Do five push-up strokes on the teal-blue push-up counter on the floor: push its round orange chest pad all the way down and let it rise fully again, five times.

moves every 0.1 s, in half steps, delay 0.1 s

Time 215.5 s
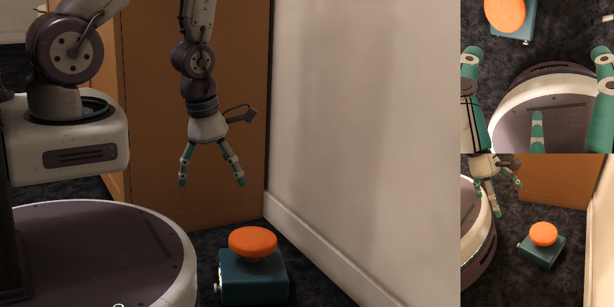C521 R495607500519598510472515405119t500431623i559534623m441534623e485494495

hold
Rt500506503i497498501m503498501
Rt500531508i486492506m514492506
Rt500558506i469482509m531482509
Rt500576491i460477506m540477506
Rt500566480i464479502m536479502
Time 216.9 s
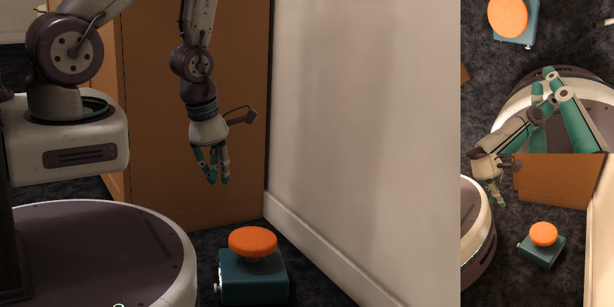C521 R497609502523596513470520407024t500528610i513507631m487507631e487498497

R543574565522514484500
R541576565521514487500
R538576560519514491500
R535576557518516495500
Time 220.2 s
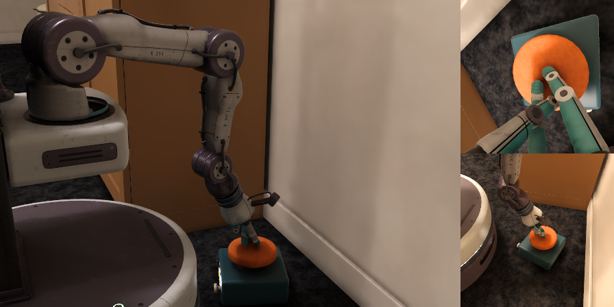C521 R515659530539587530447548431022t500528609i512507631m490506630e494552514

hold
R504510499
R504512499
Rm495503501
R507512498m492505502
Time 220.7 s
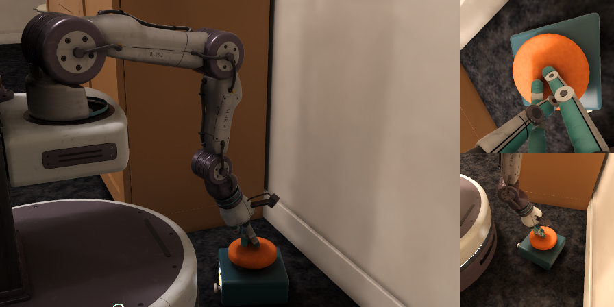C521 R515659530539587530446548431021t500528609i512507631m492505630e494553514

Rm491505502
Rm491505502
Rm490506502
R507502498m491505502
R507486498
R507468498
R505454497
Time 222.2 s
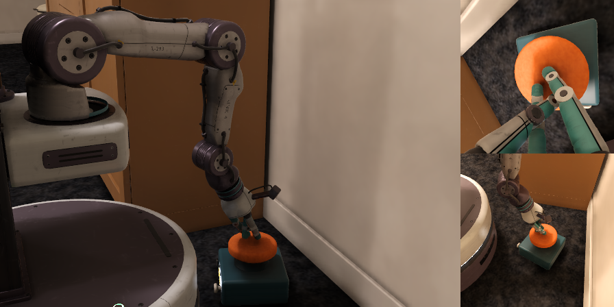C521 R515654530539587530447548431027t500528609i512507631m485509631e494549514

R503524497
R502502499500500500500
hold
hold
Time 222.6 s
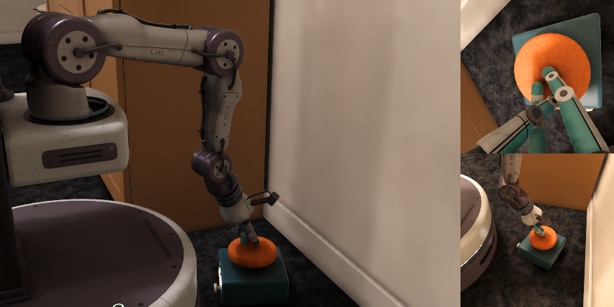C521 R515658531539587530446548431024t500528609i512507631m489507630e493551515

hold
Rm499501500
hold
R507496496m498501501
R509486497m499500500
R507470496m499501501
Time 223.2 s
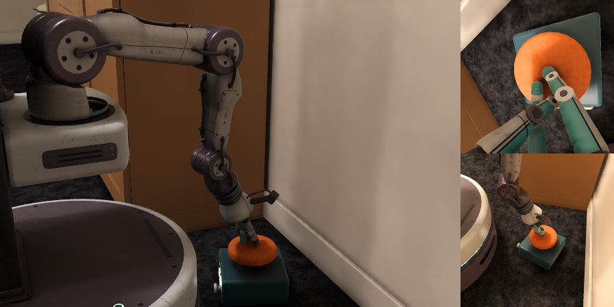C521 R515657531539587530446548431024t500528609i512507631m489507630e493551515

R507460496m499501500
R505464497
R505480497m498501500
R502502499m499500500
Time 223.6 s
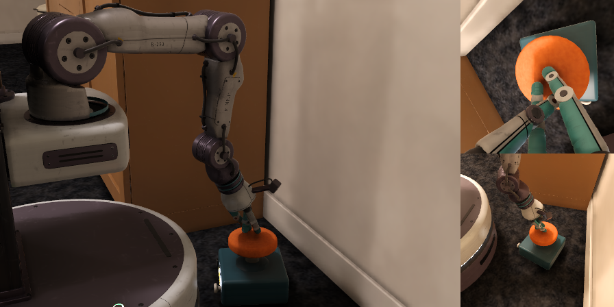C521 R515651531539587530446548431024t500528609i512507631m488507630e494544514

R501522498
R501534498
R499536498
R501532498m501500500
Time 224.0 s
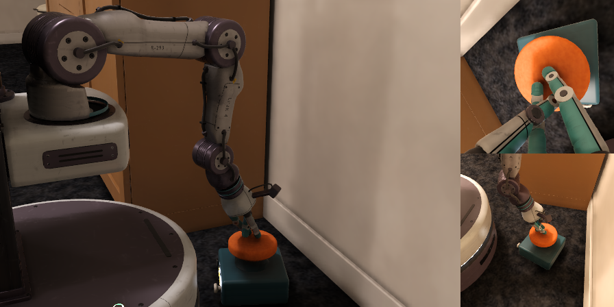C521 R515654531539587530446548431024t500528609i512507631m488507630e494547514

R501528498
R503522497
R503518497m498501501
R505514497m497502501
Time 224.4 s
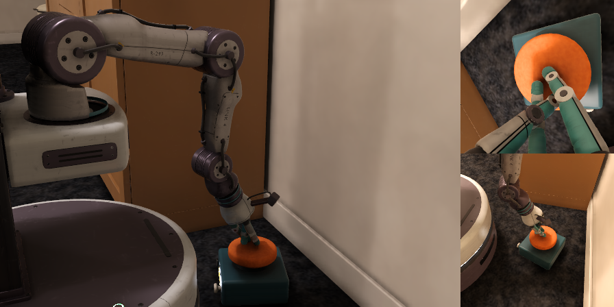C521 R515659531539587530446548431023t500528609i512507631m490506630e493552514

R505508497m496502501
R506494495m496502501
R506476495m495503502
R506460495m494503502
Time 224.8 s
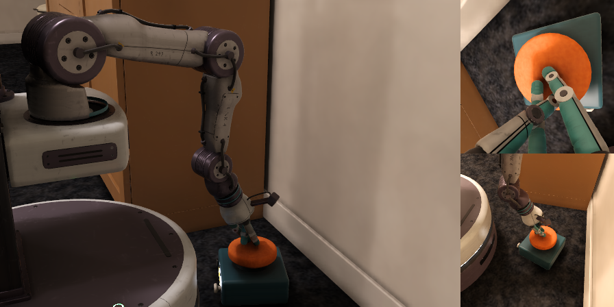C521 R515658531539587530446548431022t500528609i512507631m490506630e493552514

R506456495m494504502
R505464497m496502501
R502480499m498501500
R501502498m499500500
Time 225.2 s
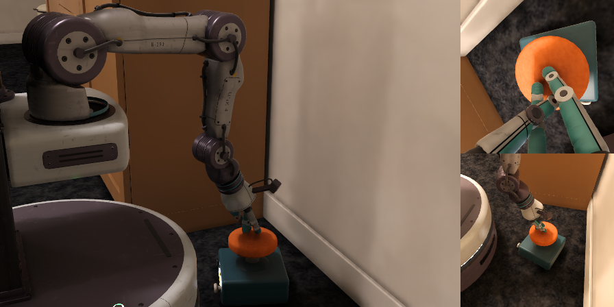C521 R515650531539587530446548431025t500528609i512507631m486508631e494544514

R501522498m500500499
R501534498
R501536498m501500500
R501532498m501499500
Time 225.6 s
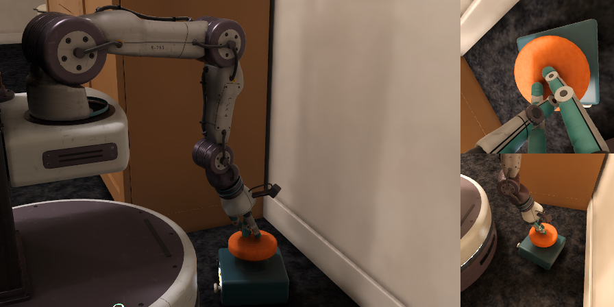C521 R515654531539587530446548431025t500528609i512507631m487507630e494547514

R501528498m502499500
R503522497m499500500
R505518497
R505514497m497502501
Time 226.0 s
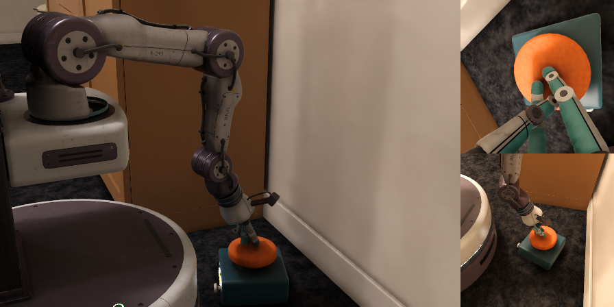C521 R515659531539587530446548431023t500528609i512507631m489506630e493552514

R505508497
R506494495m497502501
R507476496m495503502
R506460495
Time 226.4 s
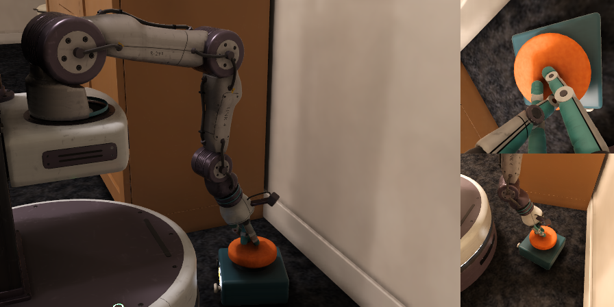C521 R515658531539587530446548431023t500528609i512507631m490506630e493552514

R505454497m495503501
R505464497m498501500
R503480497m498501500
R502504499
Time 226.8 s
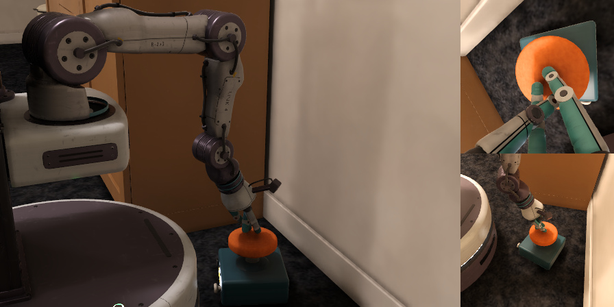C521 R515651531539587530446548431025t500528609i512507631m487507631e494544514

R501522498
R500534500
R499536498
R501532498m500500501
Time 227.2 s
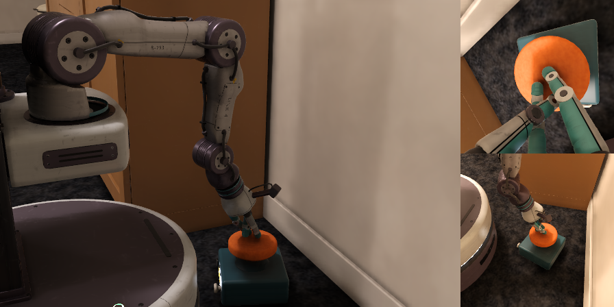C521 R515654531539587530446548431024t500528609i512507631m488507630e494547514

R501528498
R502522499
R503518497
hold
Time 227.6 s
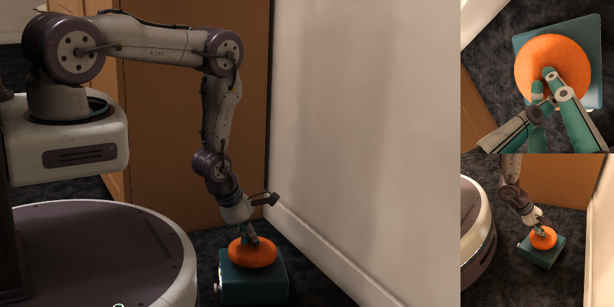C521 R515658531539587530446548431022t500528609i512507631m490506630e494552514

hold
R505494497
R505476497m496502501
R505460497
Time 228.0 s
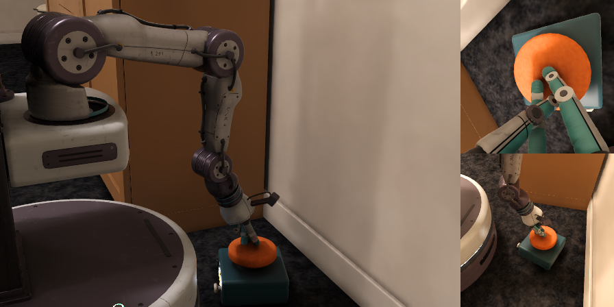C521 R515658531539587530446548431022t500528609i512507631m491505630e493552514

R505450497m495503501
R504432495m495503501
R500414494m495503501
R493402489m499501500
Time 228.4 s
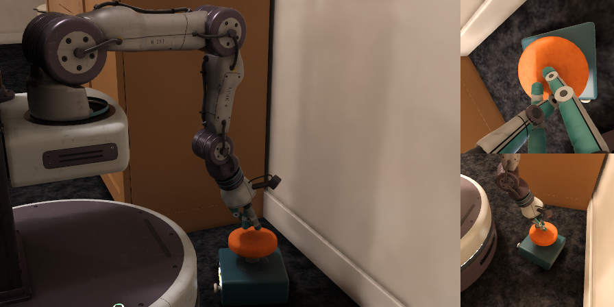C521 R515648531539587530446548431025t500528609i512507631m487507631e494542514

R485404487m501499500
R483416487
R485436487
R492464491
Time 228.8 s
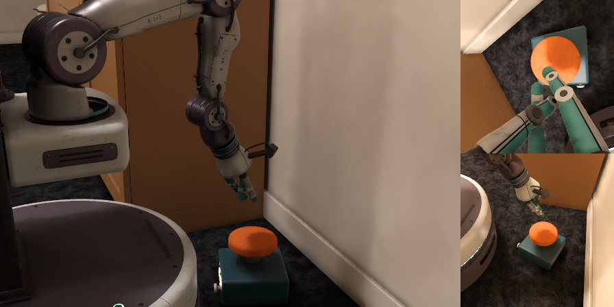C521 R512629528539587530446548431025t500528609i512507631m486508631e492524513

R497486497
hold
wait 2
Rt500496503i503502500m497502500
Rt500475516i515508501m486508501
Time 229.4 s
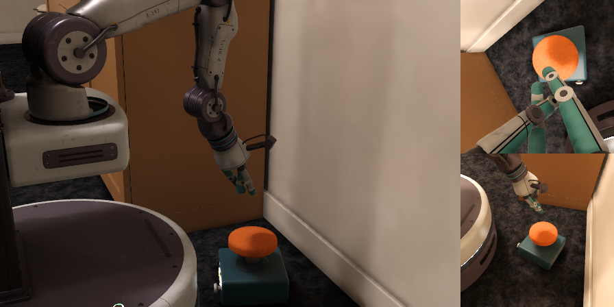C521 R512626528539587530446548431025t500528609i512507631m487507631e491519512

Rt500449522i531518499m469518499
Rt500427515i540523494m462522495
Rt500428499i535520491m465520491
Rt500452493
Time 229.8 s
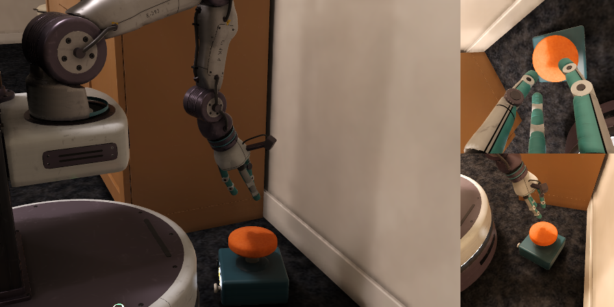C521 R512626528539587530446548431056t500481631i537521631m463521631e491519512

Rt500475492
Ri505503498
hold
hold
